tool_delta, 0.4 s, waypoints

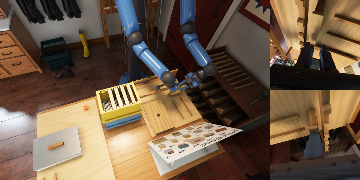R 308 800 550, 44 86 27, -36 -11 93, 0. L 353 787 554, -53 85 -1, 35 21 -92, 26. Base. Camera 921, 3 83 55, 100 -4 0

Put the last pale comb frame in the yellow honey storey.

R501488501489500507501 L500501500 B500500500
